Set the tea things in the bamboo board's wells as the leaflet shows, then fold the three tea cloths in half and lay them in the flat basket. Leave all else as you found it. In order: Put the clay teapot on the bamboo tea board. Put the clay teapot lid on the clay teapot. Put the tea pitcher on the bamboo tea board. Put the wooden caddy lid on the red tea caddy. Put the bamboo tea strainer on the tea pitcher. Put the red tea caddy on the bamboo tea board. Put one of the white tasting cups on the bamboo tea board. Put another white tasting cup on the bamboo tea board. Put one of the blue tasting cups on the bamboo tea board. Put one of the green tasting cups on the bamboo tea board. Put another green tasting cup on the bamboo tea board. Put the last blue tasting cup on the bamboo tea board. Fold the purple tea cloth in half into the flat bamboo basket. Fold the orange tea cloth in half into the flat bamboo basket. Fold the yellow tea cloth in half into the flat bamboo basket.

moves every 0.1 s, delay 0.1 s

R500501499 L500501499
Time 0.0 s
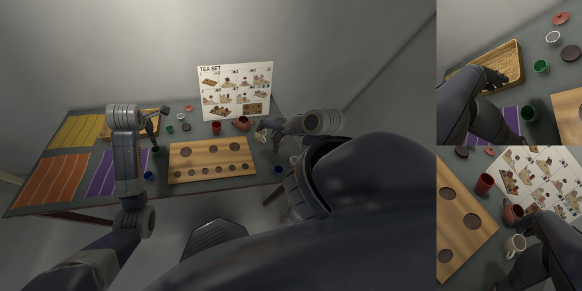C556 R552617339500600500458500591096t515488623i521606624m504606625r487607622l472604602e570627271 L434619347500600500542500409096t515512623i521394624m504394625r487393622l472396602e443618265 E475556

B504499495
B513498481
B526496463
B537493449
B543491441
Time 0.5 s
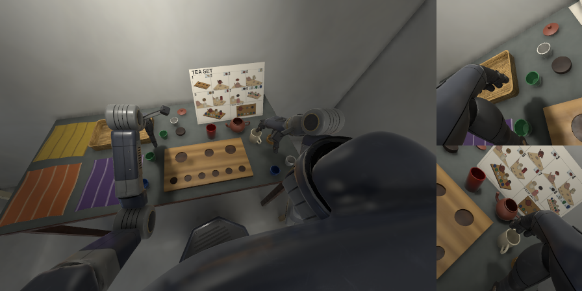C556 R552617339500600500458500591096t515488623i521606624m504606625r487607622l472604602e570627272 L434619348500600500542500409096t515512623i521394624m504394625r487393622l472396602e444618266 E475556

B544491438
B540492442
B533493453
B522495468
B510498485
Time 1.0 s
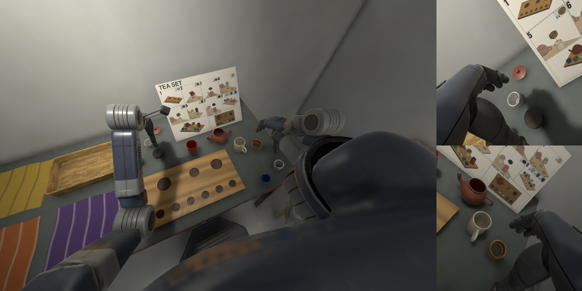C556 R552617339500600499458500591096t515488623i521606624m504606625r487607622l472604602e570627270 L434619347500600499542499409096t515512623i521394624m504394625r487393622l472396602e444618264 E475556

hold
hold
hold
hold
hold
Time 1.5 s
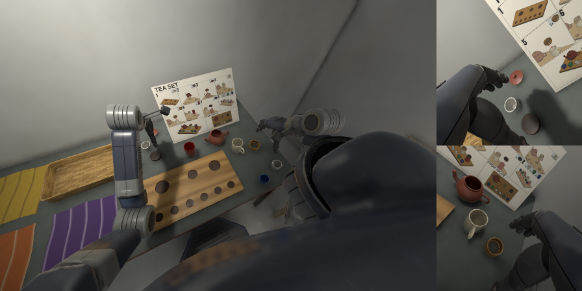C556 R552617339500600500458500591096t515488623i521606624m504606625r487607622l472604602e570627271 L434619347500600500542500409096t515512623i521394624m504394625r487393622l472396602e443618265 E475556

L500500499
hold
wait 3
Ri501500500r500494501l500499500
Ri502500500m501500500r500467498l502482507
Rm502500500r502438474l505451500
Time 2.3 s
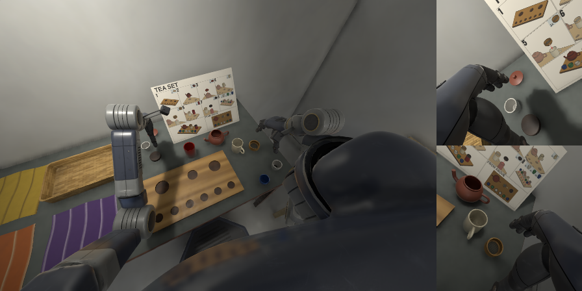C556 R552617339500600500458500591096t515488623i522605624m504606625r487603622l472603603e570627271 L434619347500600500542500409096t515512623i521394624m504394625r487393622l472396602e443618265 E475556

Ri502500500m502500500r502445453l507438474
Rr503469452l505456455
Rl503484459
Rr500499491l500499480
Rr500500497
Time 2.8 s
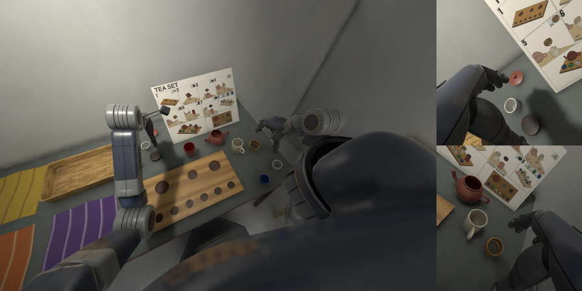C556 R552617339500600500458500591096t515488623i524605624m506606625r490539571l478538564e570627271 L434619347500600500542500409096t515512623i521394624m504394625r487393622l472396602e443618265 E475556

Rr501500498l501500498
Rr500500498 Li498500500m500512501r500507501l500501500
Rr500500498 Li496500500m500543488r500533498l502518507
Rl500501499 Li495500500m501558464r502561474l505549500
Rr500500498 Lm502544455r502555453l507562474
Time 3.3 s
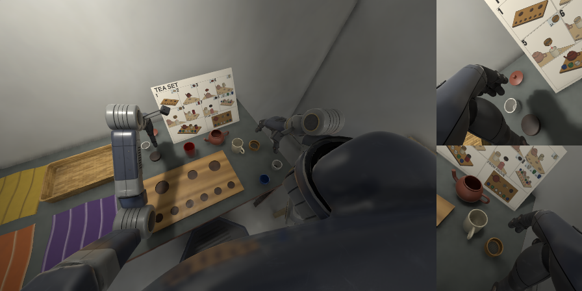C556 R552617339500600500458500591096t515488623i524605624m506606625r490539568l479539560e570627271 L434619347500600500542500409081t515512623i517394624m504437613r486430618l473417609e443618265 E475556

Rr500501499 Li498500500m502520465r504531452l505544455
Rr500501499 Lm501505485r502507473l503515461
Lm500502493l501500480
Lm500500495r500500495
R498501500 L499502501t500493501i500507501r500499495l501500496
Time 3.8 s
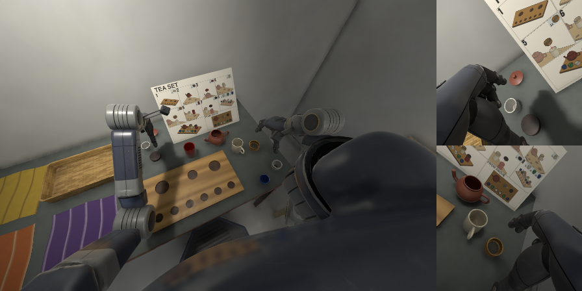C556 R552617339500600500458500591096t515488623i524605624m506606625r490540566l479539559e570627271 L434619347500600500542500409072t515512623i516395624m506457577r490460570l479461562e443618265 E475556

R494502503 L496504504500502500500t500488501i500511501m500500499l500500498
R488503507 L492506509500503500500t500487501i500512501
R481504511 L488510515500505500500t500487500i500513500
R474505515500501500500 L484514520500506500500t500487500i500514500
R468507519 L480516525501508500500t500487500i500513500
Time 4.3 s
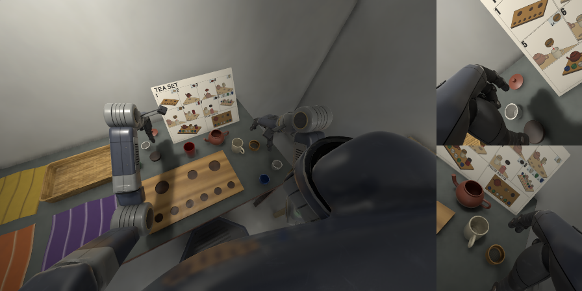C556 R546618343500600499458500591096t515488623i524605624m506606625r490540566l479539559e571627274 L430622353500600499537499407047t515496624i516412625m506456575r490459566l479461560e442617266 E475556

R464507522501501500500 L478518529501509500500t500487500i500511500
R462507523 L476519531501510500500i500508500m500500499l500500499
R461508523e505492529 L476520531501510500500t500501500i500502500l501500500
R461508523501501500500e503490531 L476520531501510500500t500498500i500502500
R461507523 L477521530501509500500t501490498i501512498r500500499l500500499
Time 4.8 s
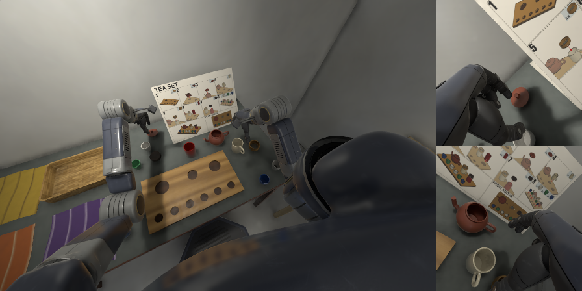C556 R524623357501600500460501591096t515488623i524605624m506606625r490540566l479539559e573622290 L416633371500600499518499402028t515484624i516425625m506456574r490459566l479461559e434609274 E475556

R461508523500501501500 L480523529501508500500t500499500i500501500m500500501r500501500l499500500
R463511521500501501500 L484525524501506500500t500492499i500508499m501500500
R467517519 L490523518501504501500t499504501i499494501m500500501r500500501l500500501
R473522516501501501500 L495519512
R482523511 L498513507
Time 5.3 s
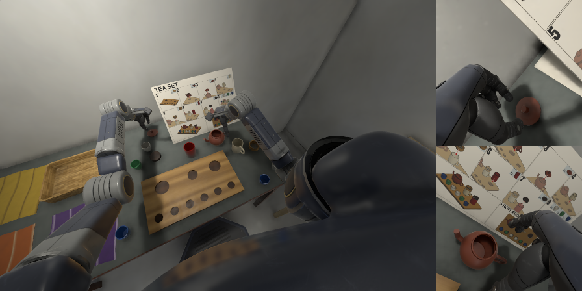C556 R504630368500600499461501592096t515488623i524605624m506606625r490540566l479539559e568619303 L409645383500600499508499400022t515479624i515428625m506457574r490460566l478461560e430597283 E475556

R490522505 L499508503501500500500
R495516502 L500504500
R498510501e501500499
hold
hold
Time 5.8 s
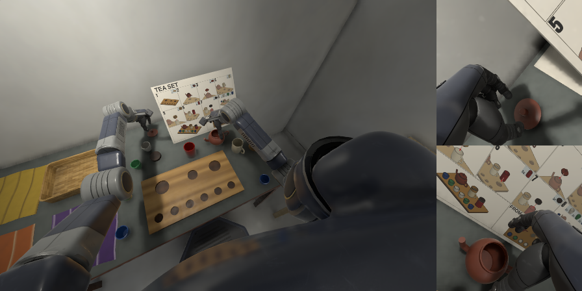C556 R501637371500600500461500592096t515488623i524605624m506606625r490540566l479539559e567620302 L409648384500600500508500400025t515481625i515426625m506457575r490460566l478461560e430596283 E475556

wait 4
R500501498 L501501499
hold
hold
hold
R500505501 L499504500t501497500i500501500
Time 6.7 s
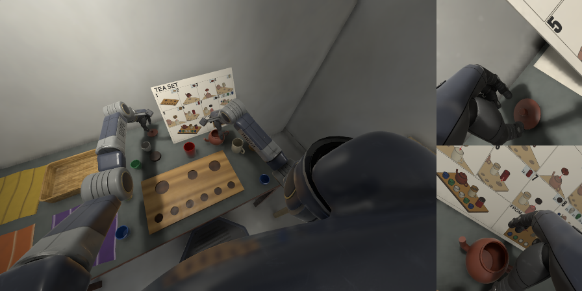C556 R501637370500600500461500592096t515488623i524605624m506606625r490540566l479539559e567620301 L409648384500600500508500400025t515481625i515426625m506457575r490460566l478461560e430596283 E475556

R500511502500499499500 L498509501t500492499i500505499m500500499r500500499l500500499
R499517502500498499500 L498513502t500495500i500503500r499500500l501500500
R499520502 L498515503t500496499i500504499
R500522501500499500500 L499515501t501491498i501509498m500500498r500500498l500500498
R500521500 L500514500t500499500i500501500m500500501r501500500l500501500
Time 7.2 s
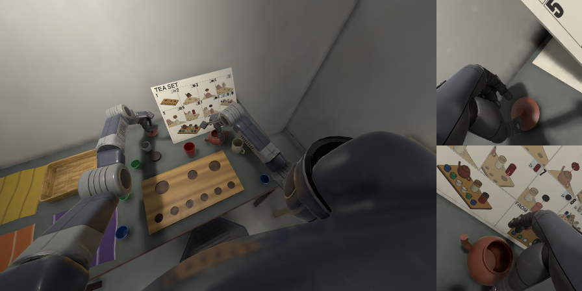C556 R501645372500600500460500591096t515488623i524605624m506606625r490540566l479539559e566622298 L408654385500600500508500400016t515474624i516430625m506457574r490460566l479461560e430592286 E475556

R500520499 L500513499t500495499i500505499m500500499r500500499l500500499
R500520500 L500509499t499503501i499497501m500500501r500500501l500500501
R500516500 L501505499t499504501i499498501m500500501
R500511499 Lt500505501
R500506498
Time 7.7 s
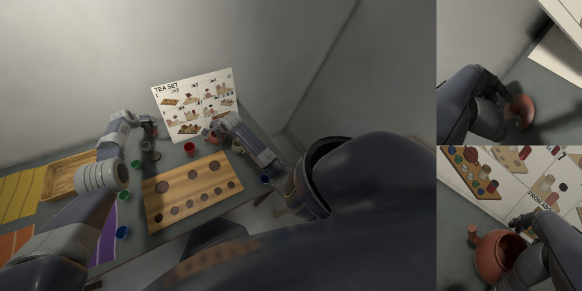C556 R501654372500600500459500591096t515488623i524605624m506606625r490540566l479539559e565624294 L408659385500600500508500400013t515472624i515432625m506457573r490460566l478461559e429589287 E475556

hold
hold
Rt500504501i500493501m500496500 Lt500496500i500504500
Ri500492501m500495500 Lt500495500i500505500
Rt500504501i500493501m500495500 Li500505500
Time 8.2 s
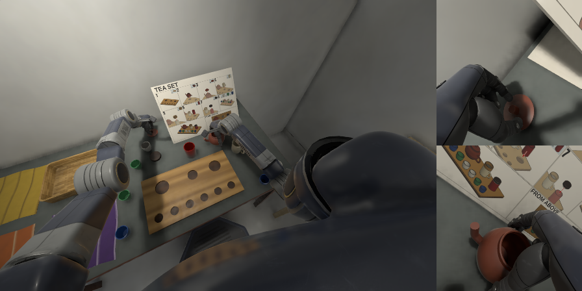C556 R501656372500600500459500591096t515491624i524599625m506603625r490540566l479539559e564624294 L408659385500600500508500400012t515472624i515433626m506457574r490460566l478461559e429589287 E475556

Rt500507501i500499500m500495500 Lt500496500i500505500
Ri500501500m500495500 Lt500497500i500505500
Rt500505500m500495500 Lt500497500i501506500
Rt500499500m500495500 Lt500496500i501506500
Rt500503500i500497500m500498500r500500499 Lt500496500i501506500
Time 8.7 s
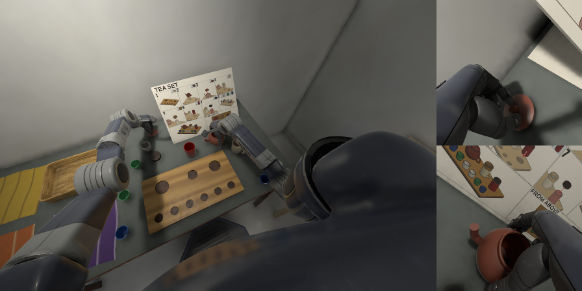C556 R501656372500600500459500591088t515496624i524599625m506597625r490540566l479539559e564624294 L408659385500600500508500400004t515467624i516440626m506457574r490460566l478461559e429589287 E475556

Rt500511502i499493501m500496500r500500497l500500498 Lt500496500i500503500
Rt500519502i499491501m500493500 Lt500495498i501506497m500500499
Rt500519502m500492500r500500497l501500497 Lt501489496i502512495m500500497r500500497l501499498
Rt500518501i500491501m500491500r500500497 Lt502483494i503518493
Rr500500497l501501498 Li503516494m500500497r500500497l501499497
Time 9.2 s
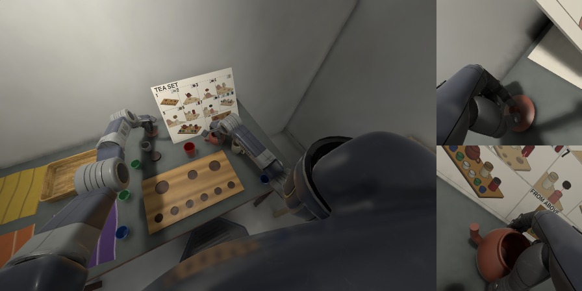C556 R501656372500600500459500591084t515498625i524597625m506597625r490540563l479539556e564624294 L408659385500600500508500400001t515466624i516443625m506457572r490460564l479460558e430589287 E475556

Rr500500497l500500498 Lm500500497r500500497
Rr500500497l500500498 Lm500500497r500500497l500500498
Lm500500497r500500497l500500498
Rr500501497l500501498
Lm500500497r500499497l500499498
